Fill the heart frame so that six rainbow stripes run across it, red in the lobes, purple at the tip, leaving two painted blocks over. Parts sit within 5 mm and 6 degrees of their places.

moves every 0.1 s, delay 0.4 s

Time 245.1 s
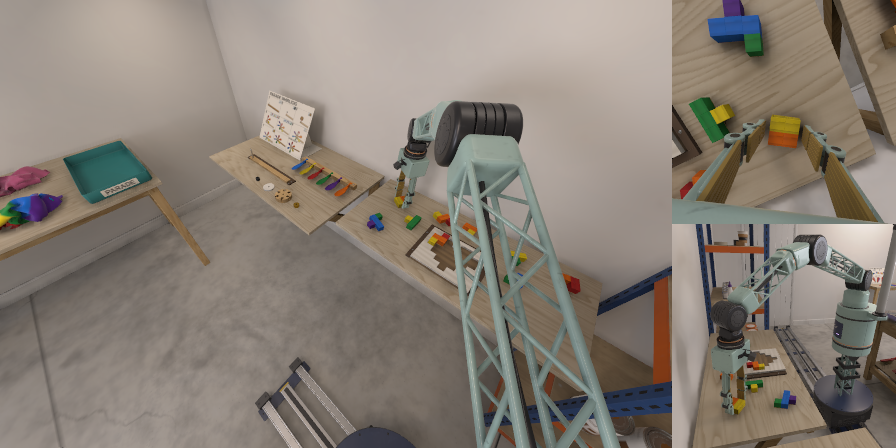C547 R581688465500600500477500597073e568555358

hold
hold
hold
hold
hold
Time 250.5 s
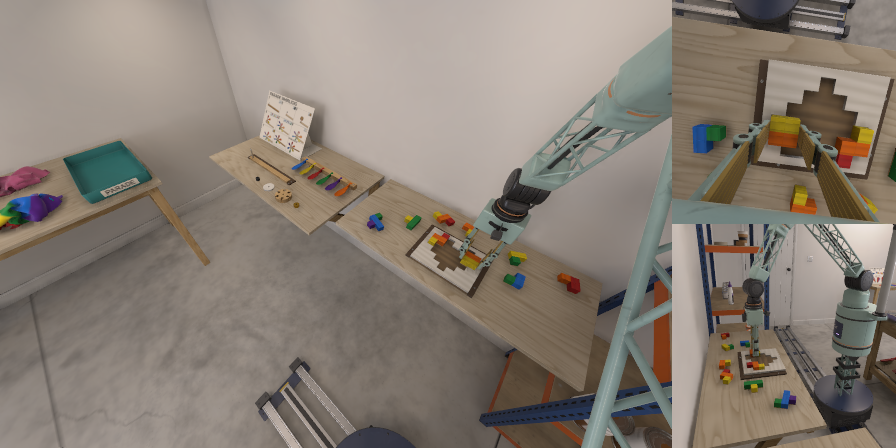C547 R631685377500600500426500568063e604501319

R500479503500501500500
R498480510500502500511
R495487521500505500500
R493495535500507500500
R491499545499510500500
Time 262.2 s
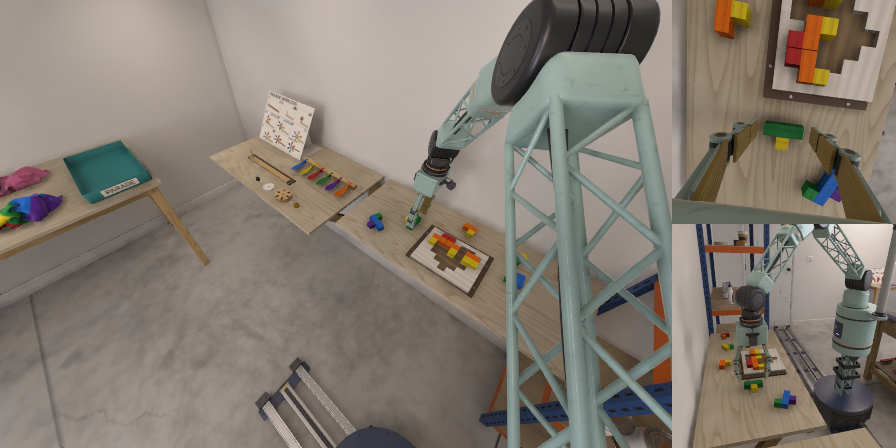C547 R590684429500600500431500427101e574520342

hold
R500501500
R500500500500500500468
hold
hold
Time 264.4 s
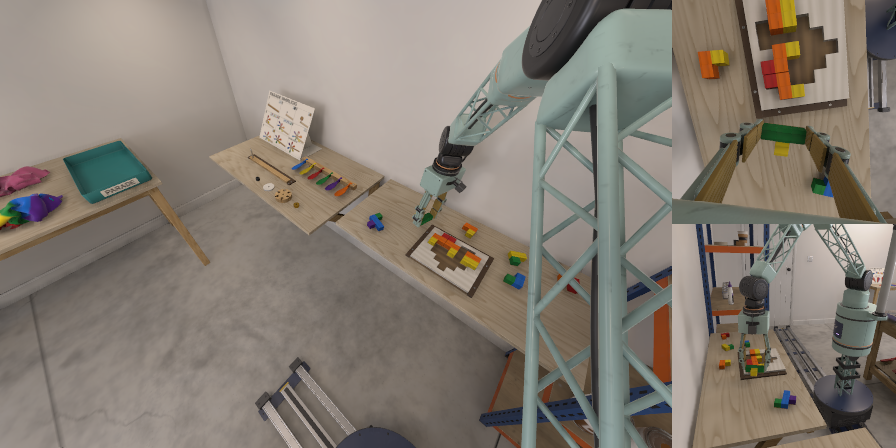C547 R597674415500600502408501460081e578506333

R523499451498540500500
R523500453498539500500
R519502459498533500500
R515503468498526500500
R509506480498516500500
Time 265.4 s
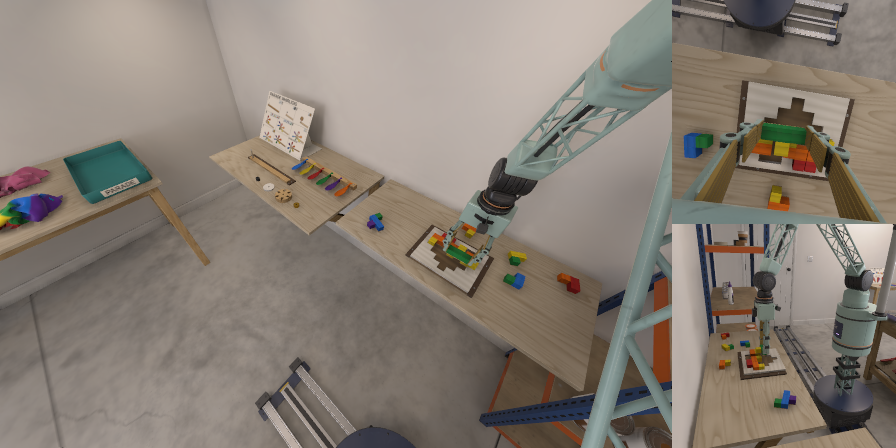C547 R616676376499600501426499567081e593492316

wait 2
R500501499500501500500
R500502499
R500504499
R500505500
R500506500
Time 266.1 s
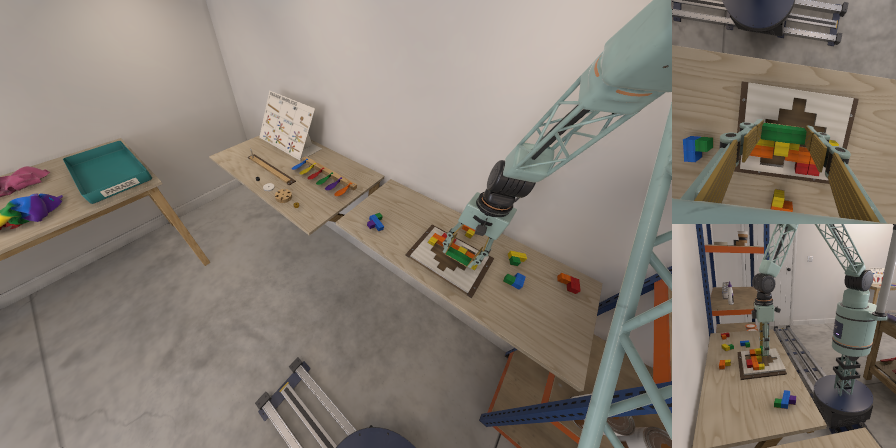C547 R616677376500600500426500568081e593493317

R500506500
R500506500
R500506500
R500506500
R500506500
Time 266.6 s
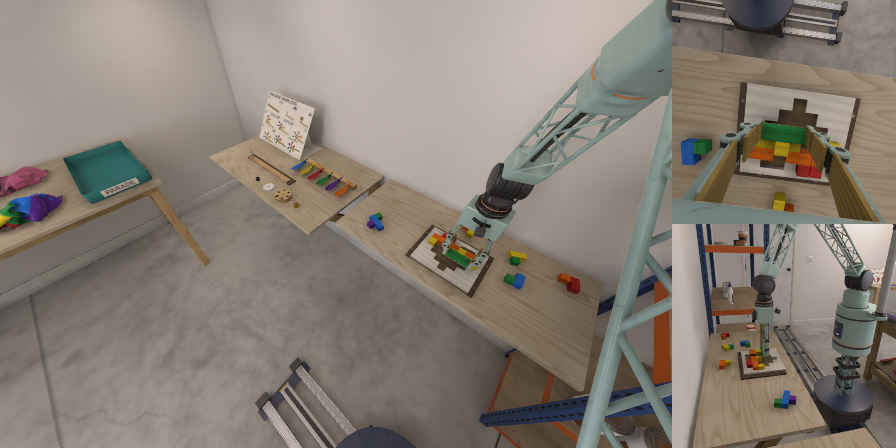C547 R616680375500600500427500568081e594494318

R500506500
R500505500
R500505500
R500505500
hold
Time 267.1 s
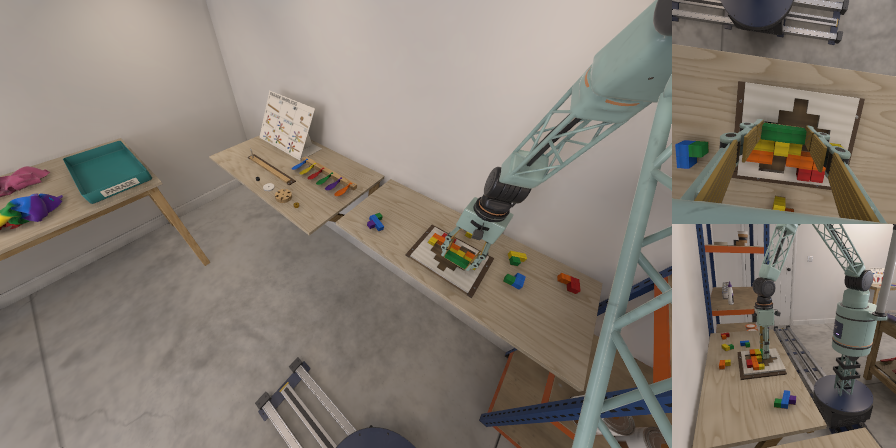C547 R616683375500600500427500568081e594497320

R500501500
hold
hold
R500500500500500500510
R500500500500500500508
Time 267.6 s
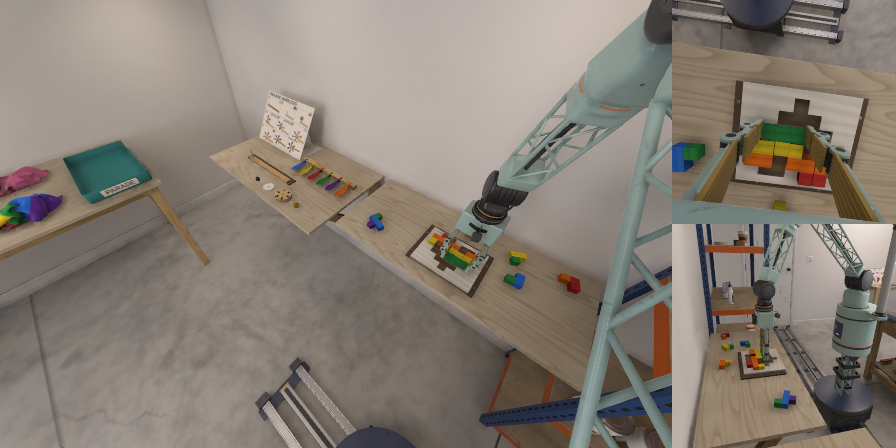C547 R616685375500600500427500568081e595498321

hold
hold
R500499500
R500495500
R501489500
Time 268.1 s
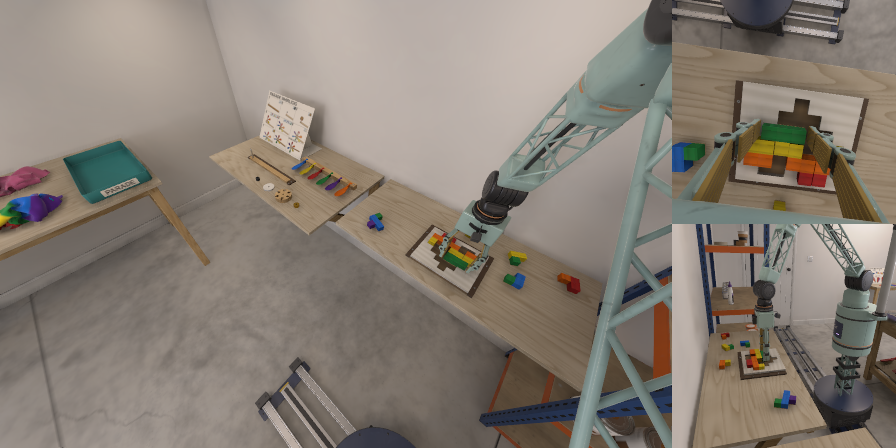C547 R616685375500600500427500568089e595498321

R503481500500501500500
R507478499500503500484
R517483496500507500500
R530492493500511500500
R544498490499516500500
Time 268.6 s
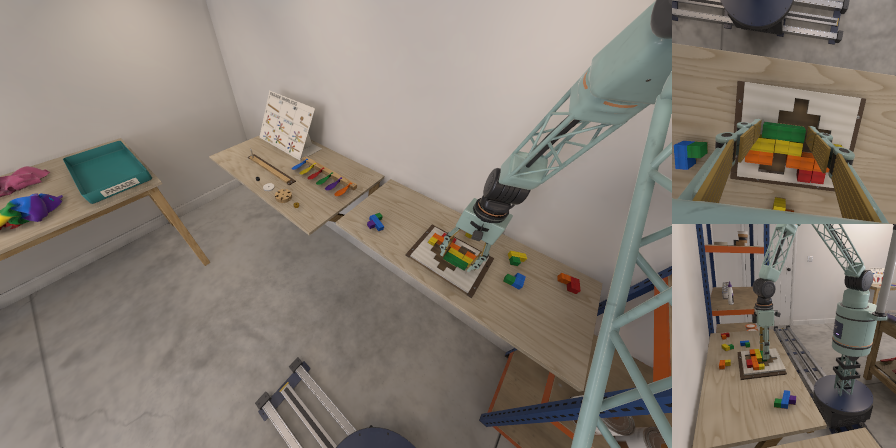C547 R616681375500600500427500568089e594495319

R553499488499520500500
R559500487500523500500
R560501486500523500500
R561501486500523499500
R560501487500523499500
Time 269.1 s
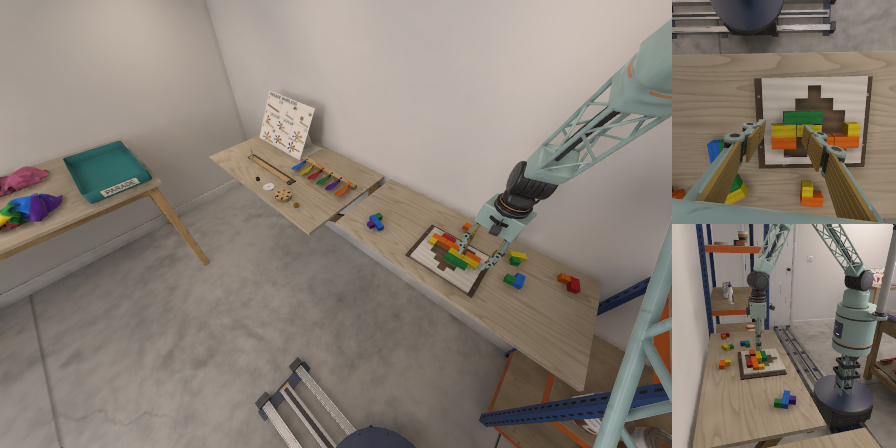C547 R633676372500600500444500583073e604493313

R560500486500523498500
R561499486500523498500
R561501487500523498500
R560501487500523498500
R560501487500523498500
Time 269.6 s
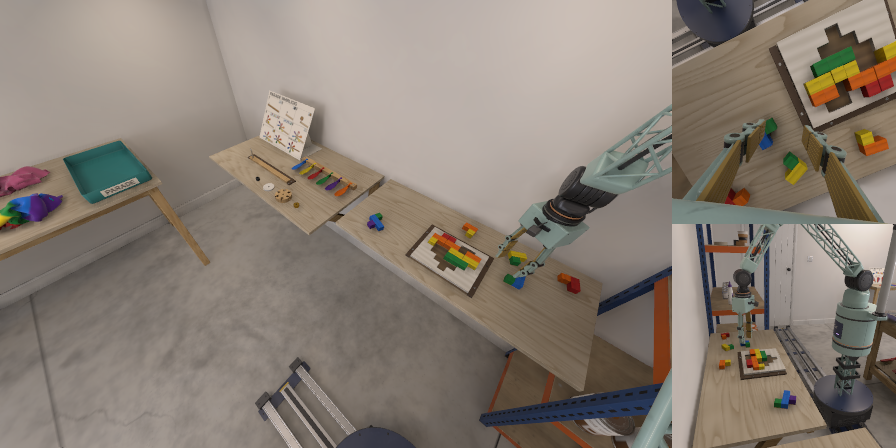C547 R664676365498600500483499598073e623498306

R560500486499523498500
R559500486500522498500
R556501488500521498500
R548503489500518498500
R537506493500514498500
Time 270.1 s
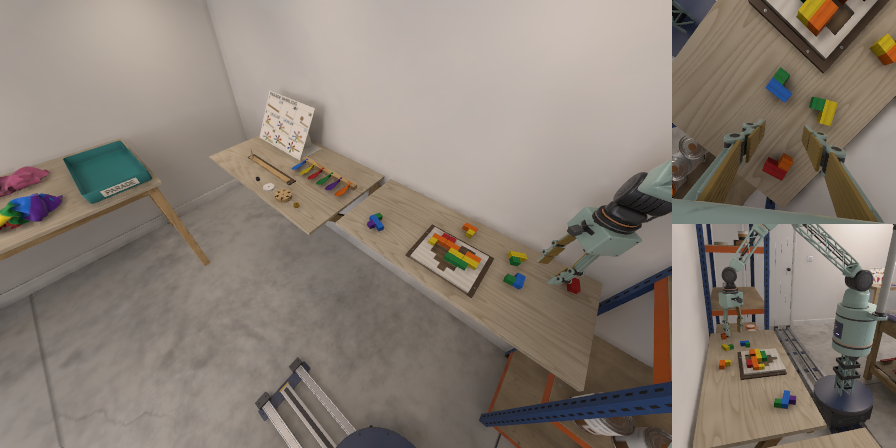C547 R695676358498600500524500597073e640506299

R522509495500508498500
R511510498500504498500
R503508500
hold
hold
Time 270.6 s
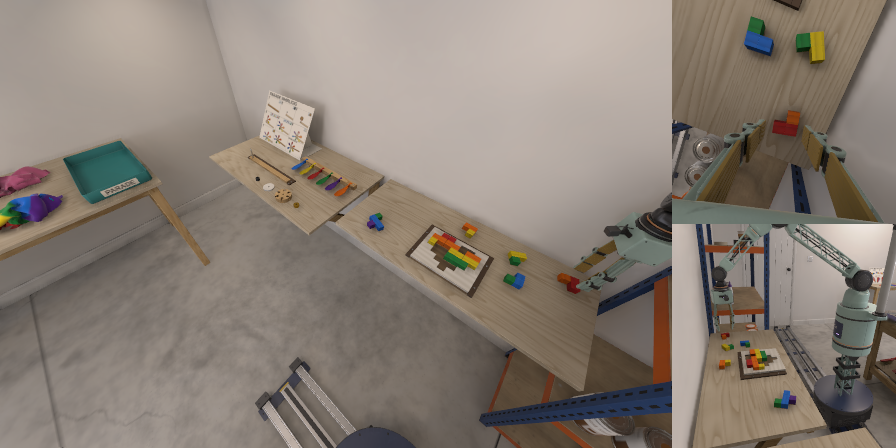C547 R718679353498600500551501586073e653515295

hold
hold
R499504500
R499508499
R499513499
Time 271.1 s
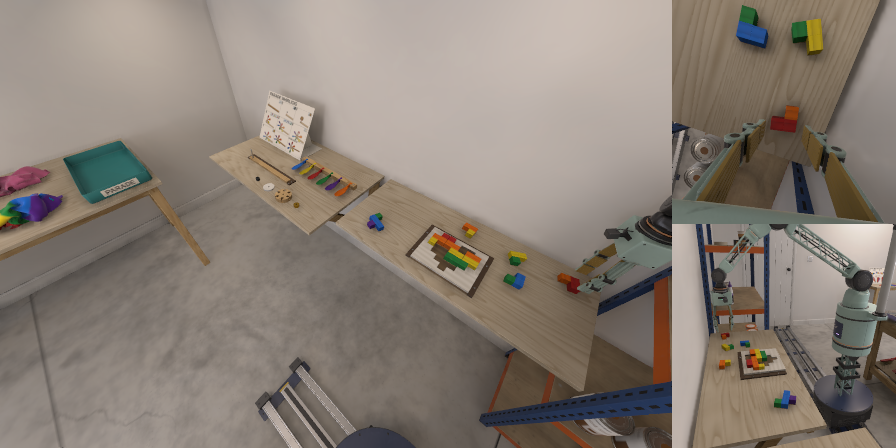C547 R718680353500600500552500586073e653516295

R500515499
R500514500
R500511500
R500507500
R500504500
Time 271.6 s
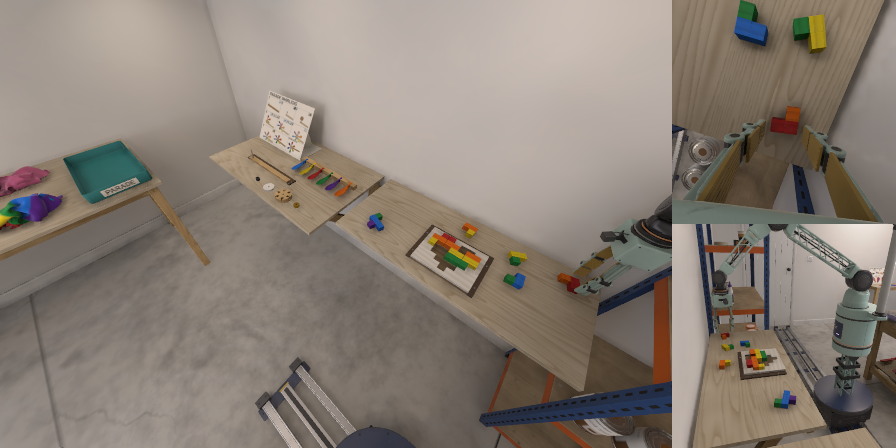C547 R718685353500600500552500586073e654518296

hold
hold
R500500500500499500468
hold
hold
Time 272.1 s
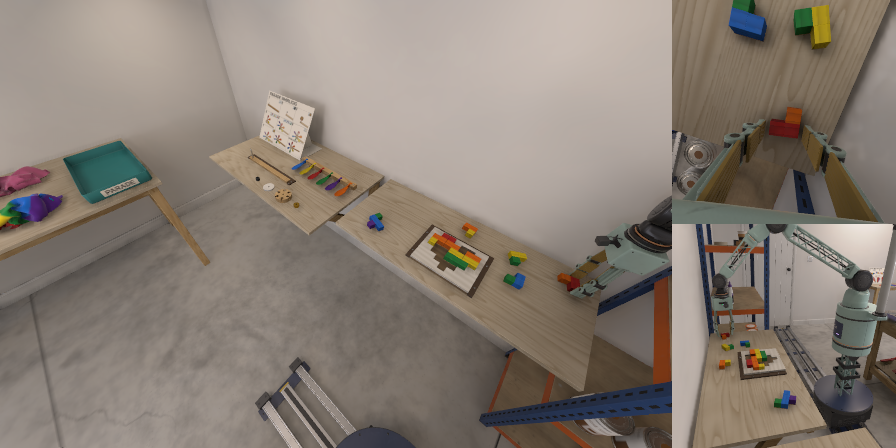C547 R718688353500600500552500586073e655521297

hold
hold
hold
hold
hold
R500494500
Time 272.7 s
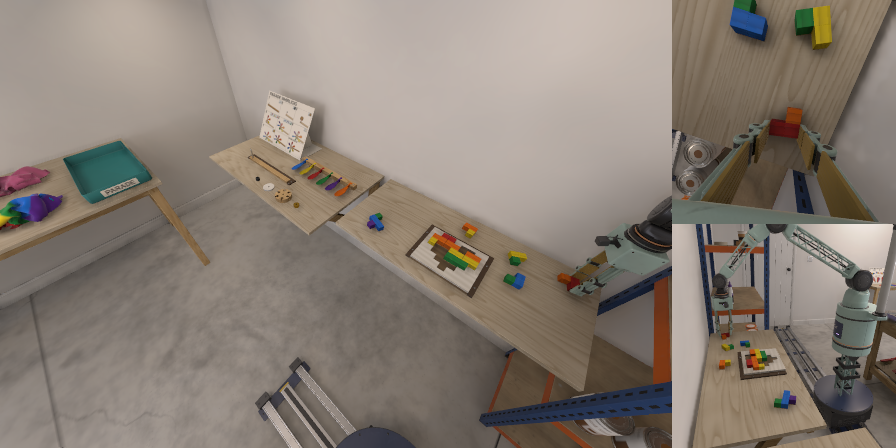C547 R718688353500600500551500586053e655521297

R500488500
R498476501
R495470502500498500500
R485469507500493500500
R475477512500488500500
R462489518499482500500
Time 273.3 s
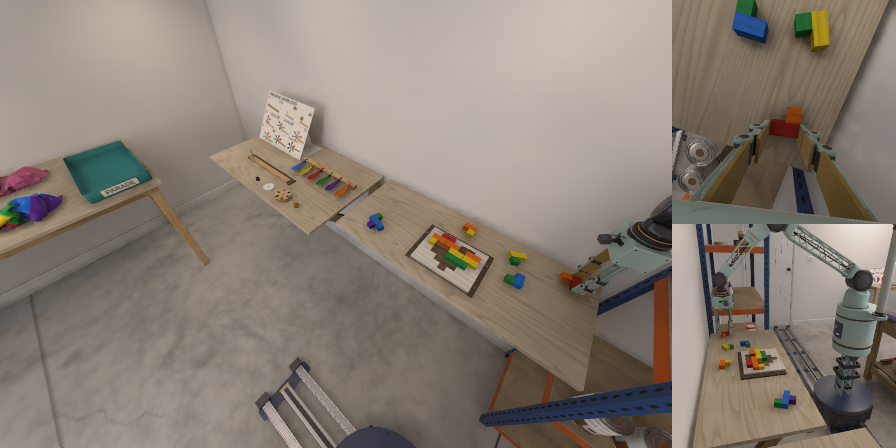C547 R717684353500600500551500586053e653517296

R451496522499478501500
R445500525499475501500
R444500526499474501500
R443500526500473501500
R443500526500473501500
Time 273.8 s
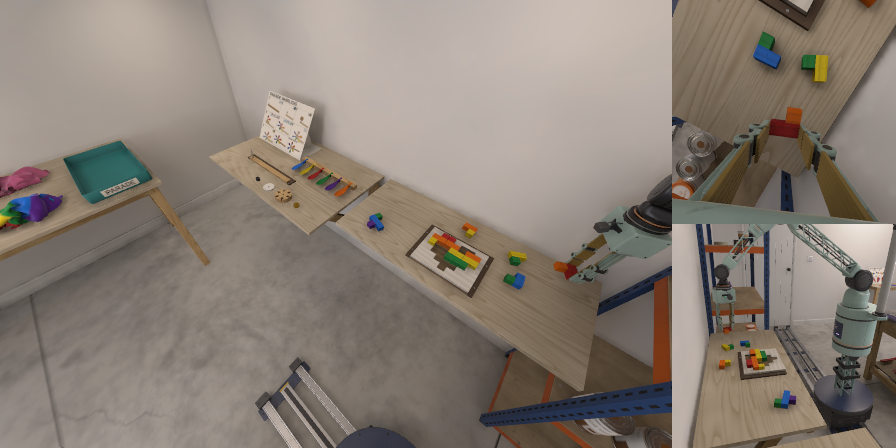C547 R702674360501600500528499596053e642507298

R443499526500474501500
R443500526500474502500
R444500526500474502500
R444500526500474502500
R445500525500474502500
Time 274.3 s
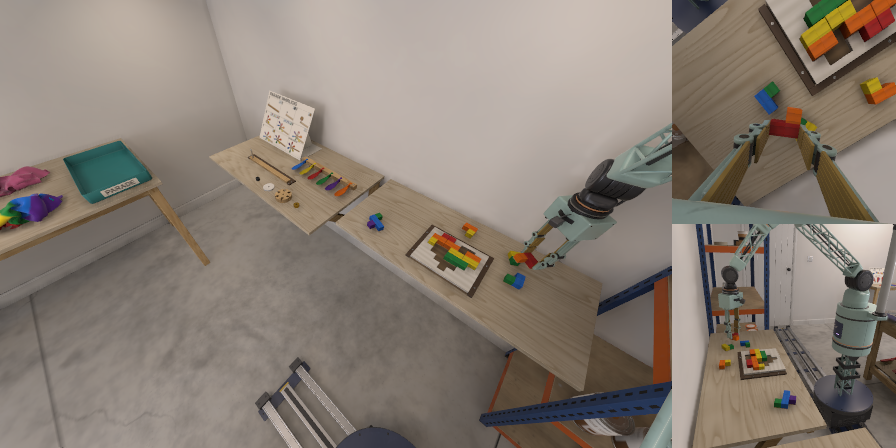C547 R673674373502600500481501598053e625502308

R447500524500475502500
R455501520501479502500
R465503516501484501500
R479506510501490501500
R490509505
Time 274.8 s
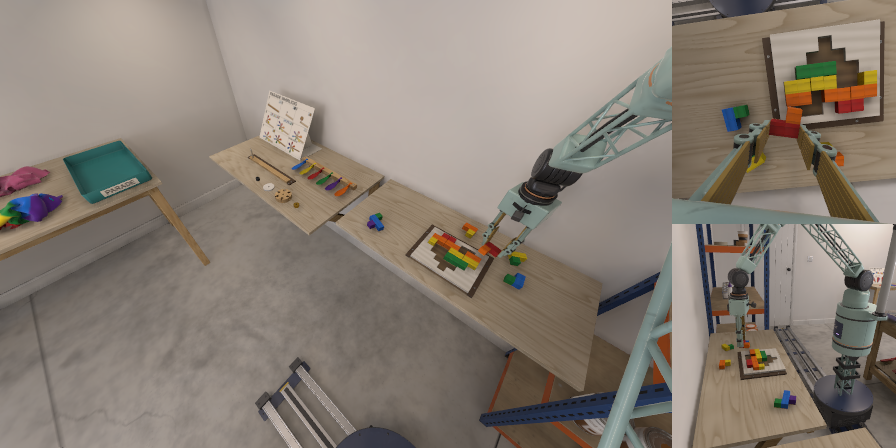C547 R645674386501600499439501579053e608500317

R498507502500499502500
hold
hold
hold
hold
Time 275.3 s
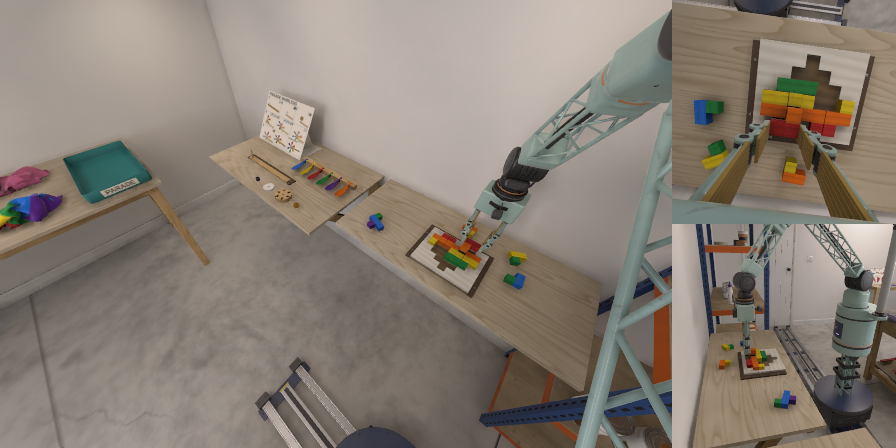C547 R634677390500600500427500568053e602502321

R500501499
R500502500
R500504500
R500505500
R500506500
R500506500
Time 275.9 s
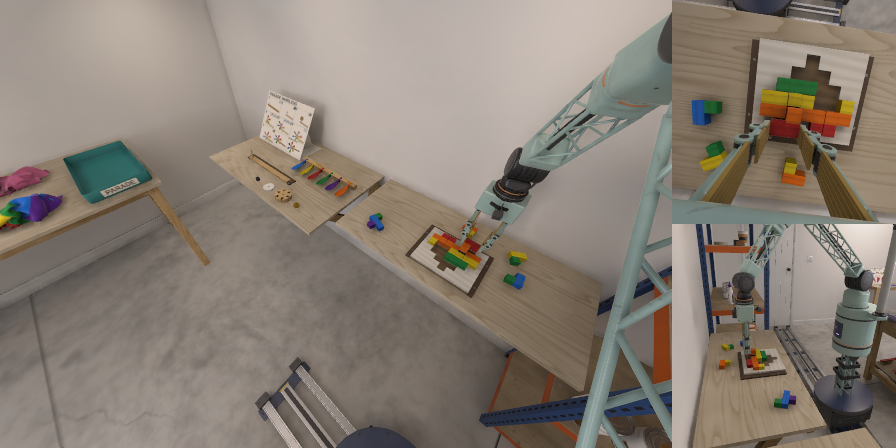C547 R634677390500600500427500568053e603502321

R500506500
R500506500
R500506500
R500506500
R500505500
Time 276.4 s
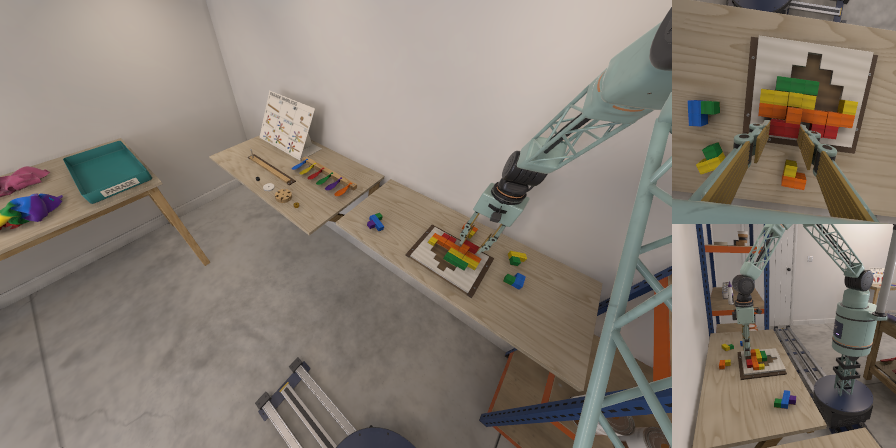C547 R634680390500600500427500568053e603504323

R500505500
R500506500
R500506500
R500505500
hold
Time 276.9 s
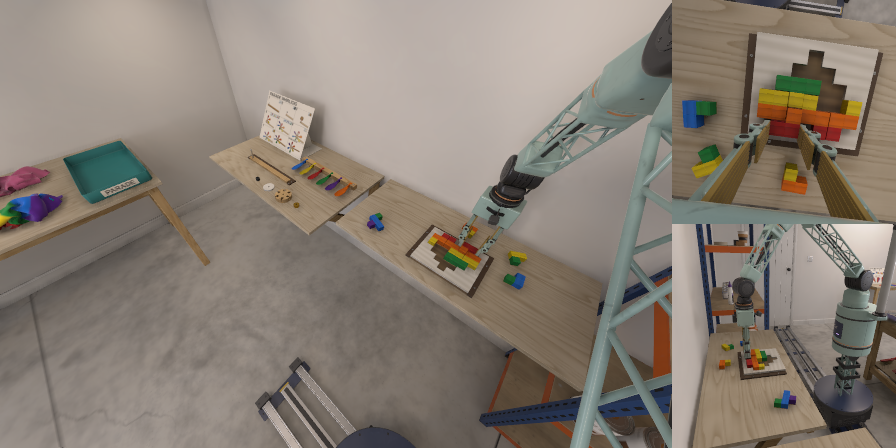C547 R634683390500600500427500568053e604506324

hold
hold
R500500500500500500510
R500500500500500500508
hold
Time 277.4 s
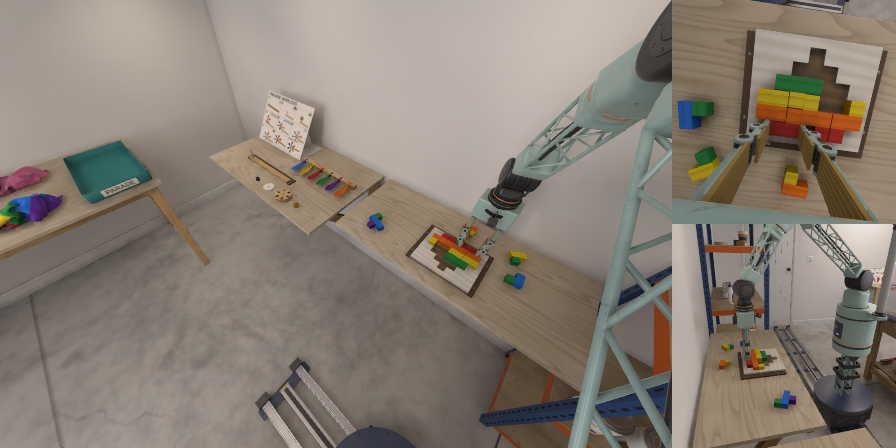C547 R634685390500600500427500568053e604507325

hold
R500499500
R500494500
R500488500
R503481499500499500500
R508478497500497500483
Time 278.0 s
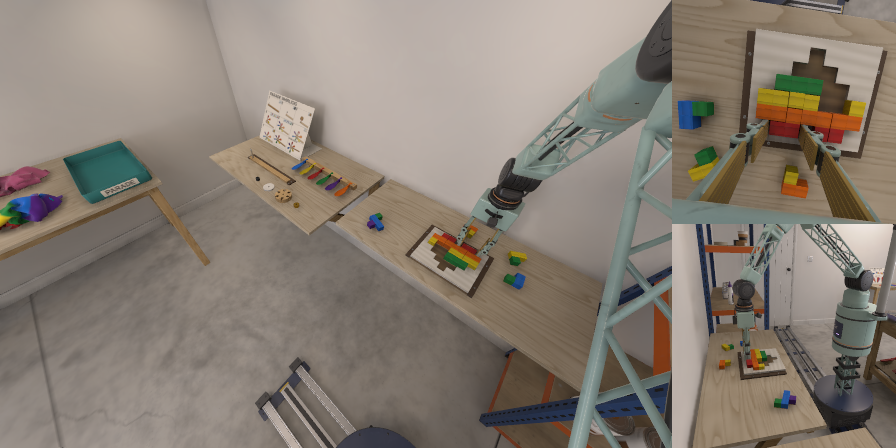C547 R634685390500600500427500568062e604507324

R521483493500493500500
R534492489500489500500
R547500486500485500500
R555501483500482500500
R558500482500481500500
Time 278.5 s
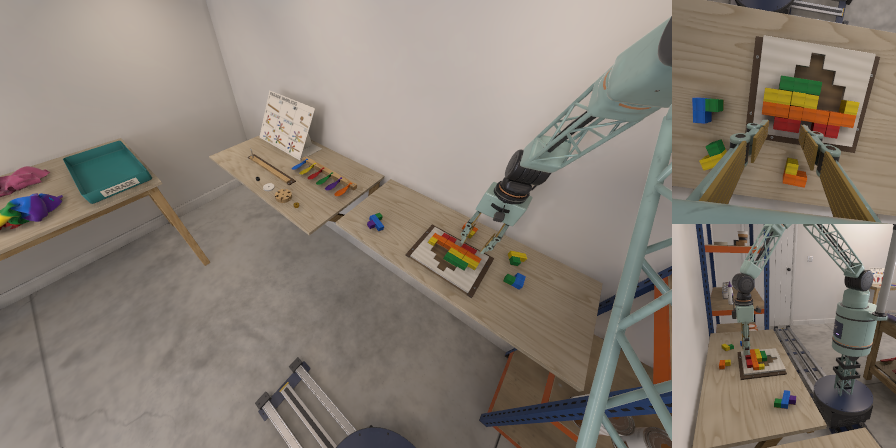C547 R638676389500600500424500565053e605502320

R557501482500482500500
R549502485500484499500
R539504488500487498500
R524508493500492498500
R511511496
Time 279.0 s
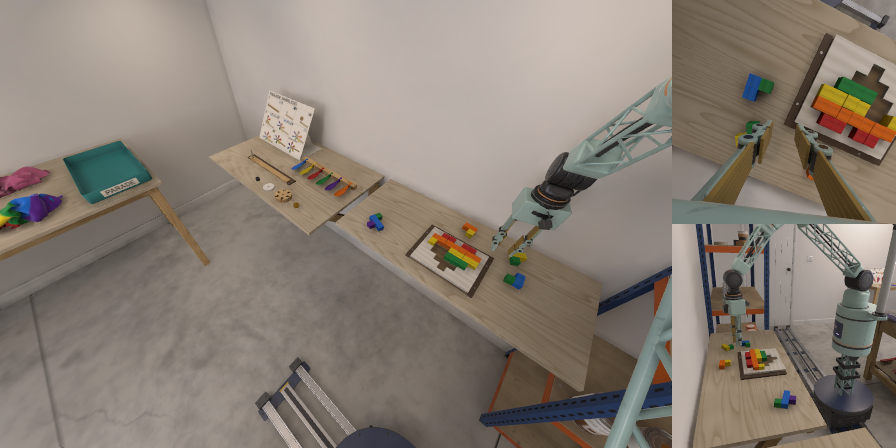C547 R665676381499600500408499539044e622505313

R503508499
R500503501
hold
hold
hold
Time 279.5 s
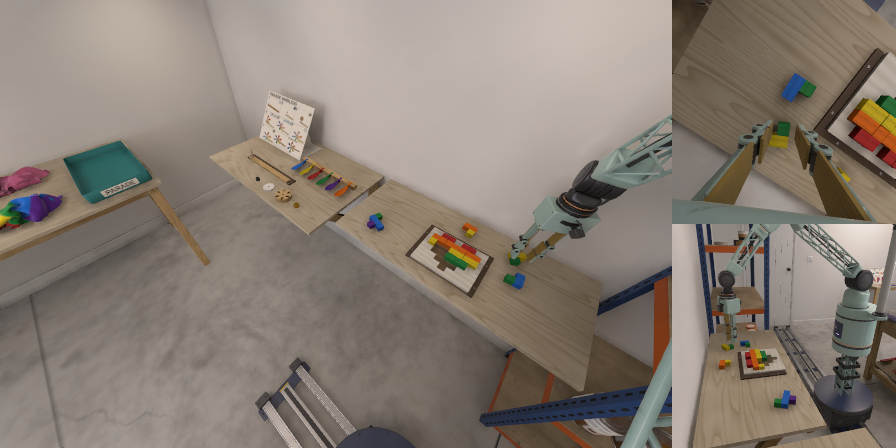C547 R676680377499600500404499526045e629509312

hold
R500504500
R500509500
R500514500
R499516500
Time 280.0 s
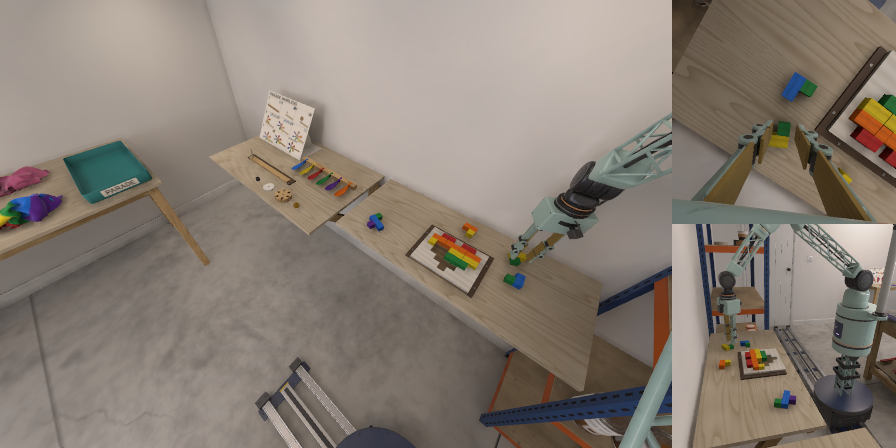C547 R677680377500600500404500527045e629509312

R499515500
R500512500
R500507500
R500503500
hold
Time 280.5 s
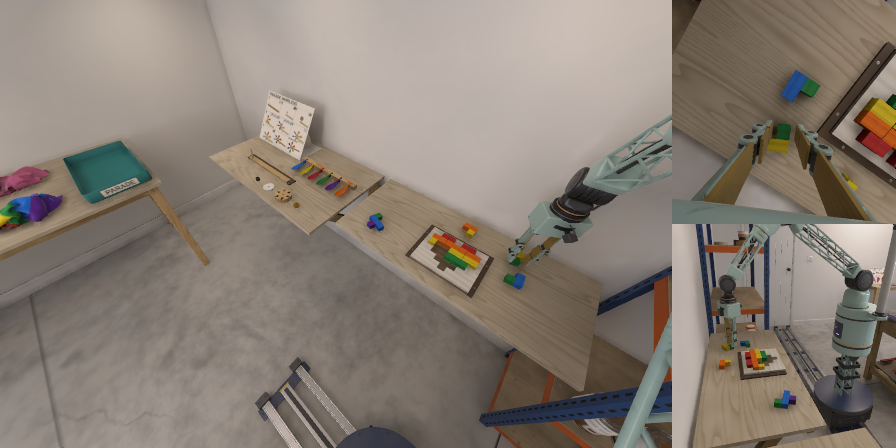C547 R676686377500600500404500527045e630513314

R500500500500501500468
hold
R500500500500500500500
hold
hold
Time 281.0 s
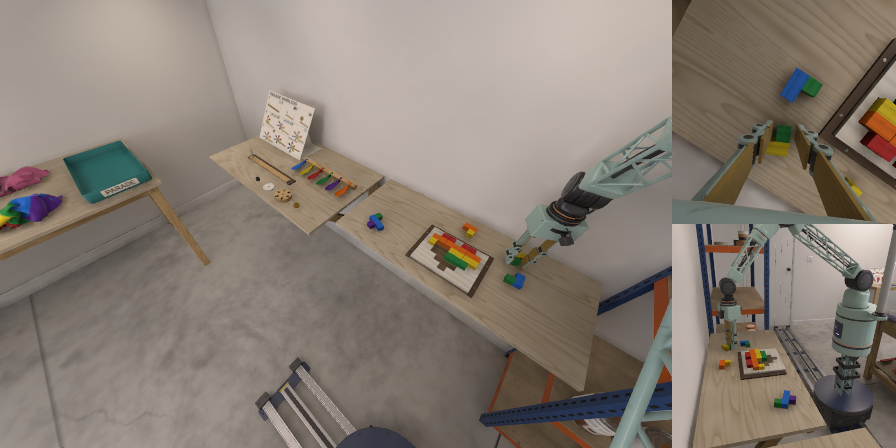C547 R676688377500600500404500527038e630514315

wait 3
R500495500
R500488500
R498477500
R495469501500501500500
R485470502499503500500
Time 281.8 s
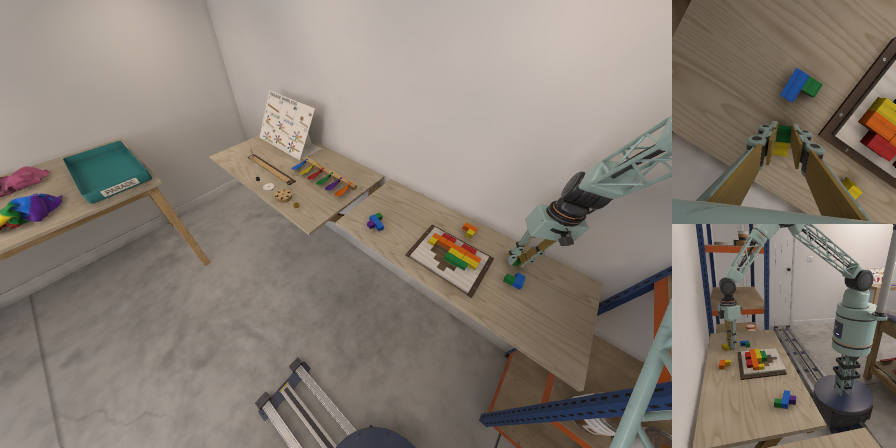C547 R676688377500600500404500527025e630514314

R474477505499505500500
R459489507499507500500
R448496509499509501500
R442500509500510501500
R440500510500510501500
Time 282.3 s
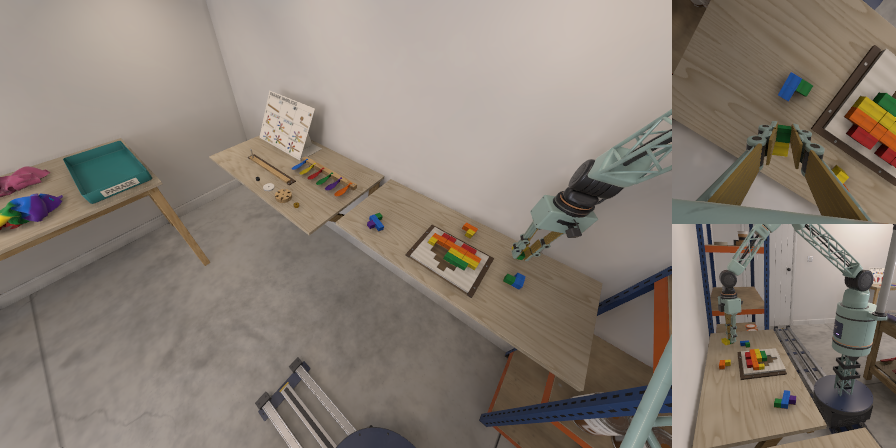C547 R672676378501600501405500530025e624505311

R440499509500510501500
R439500510499511502500
R440501510500511502500
R440500510500511502500
R441499510500510502500
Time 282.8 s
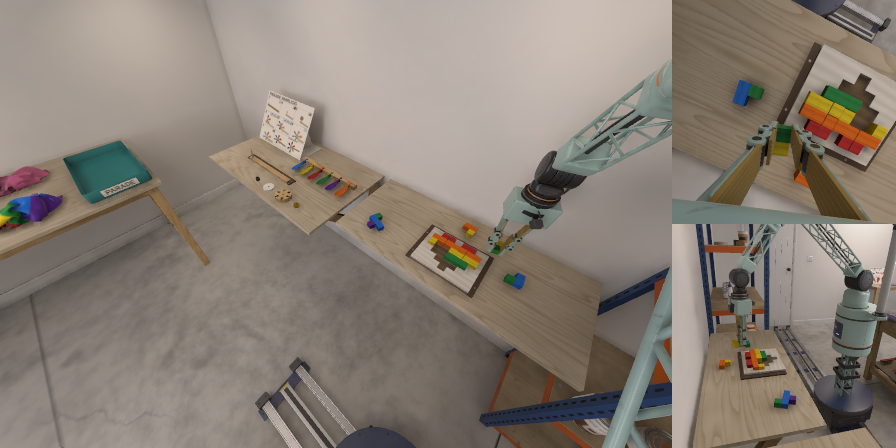C547 R642674383502600501412501547025e606498316

R443500509500510502500
R451501508500508502500
R462504506500506502500
R478507504500504502500
R490510502
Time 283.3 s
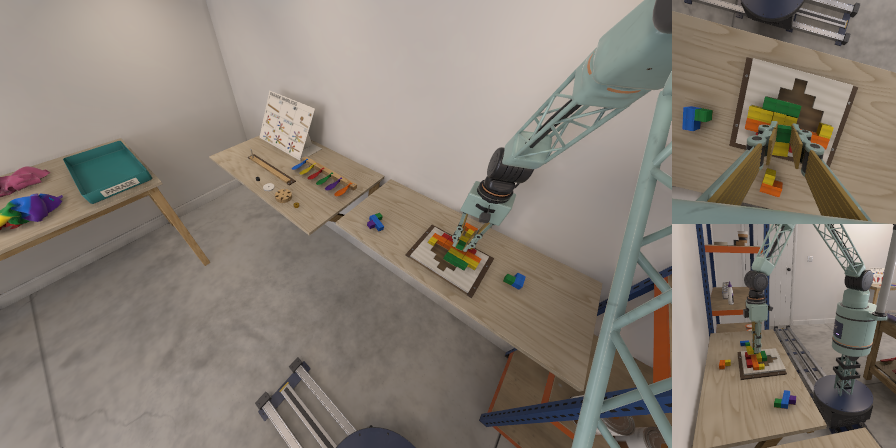C547 R614674387501600500421501561025e588495321

R498507501
hold
R500499500
hold
hold
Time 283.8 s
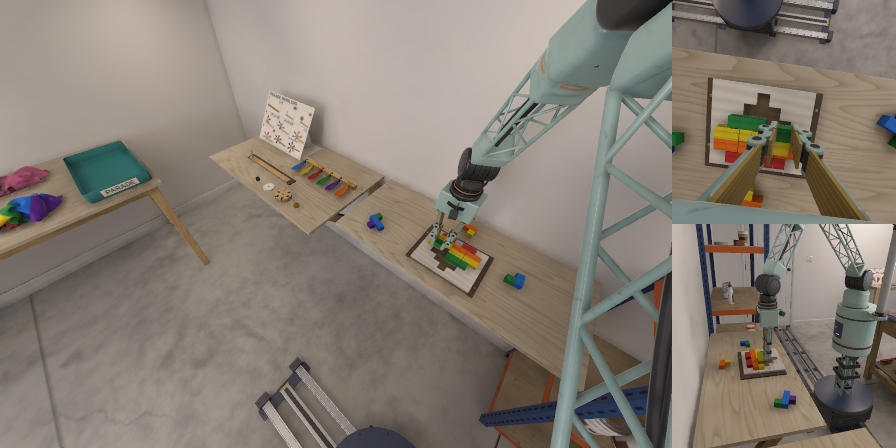C547 R600677389500600500426501568025e582496324

hold
R500501500
R500502500
R500504500
R500504500
R500505500
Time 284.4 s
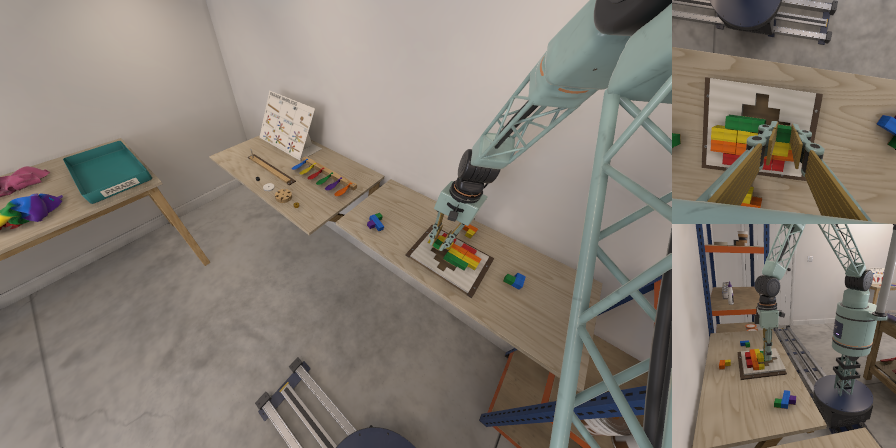C547 R600677389500600500426500568025e582496324

R500505500
R500505500
R500505500
R500505500
R500506500
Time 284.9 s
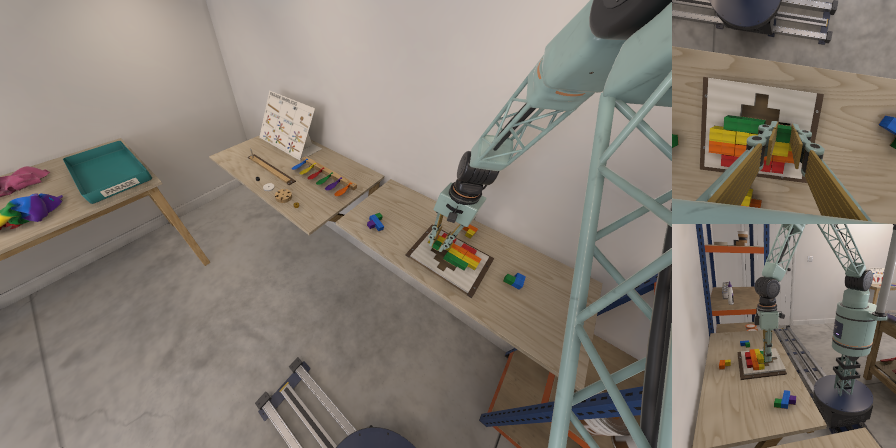C547 R600679389500600500426500568025e582498325

R500505500
R500505500
R500505500
R500505500
R500505500
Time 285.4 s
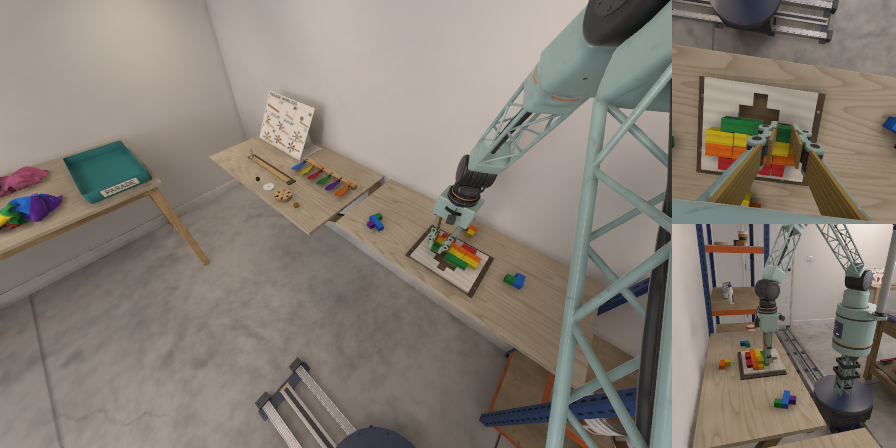C547 R600682389500600500426500568025e583499326

R500505500
R500504500
hold
hold
hold
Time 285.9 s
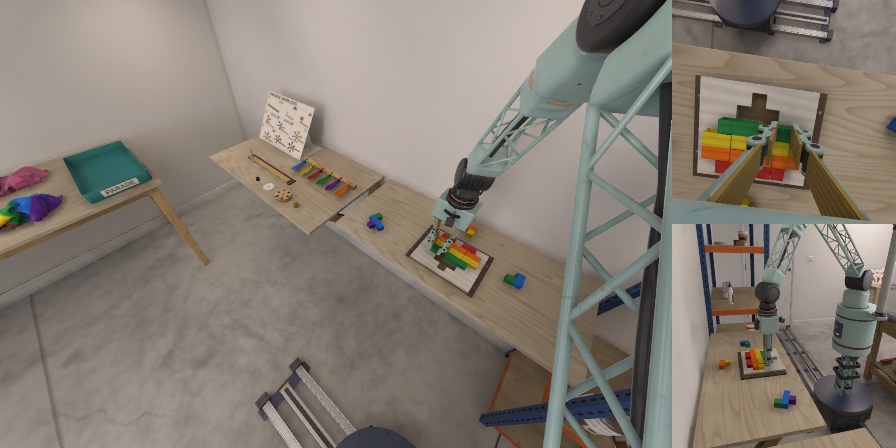C547 R600684389500600500426500568025e583501328

R500500501500500500510
R500500501500500500508
R500500500
hold
R500497500
R500492500
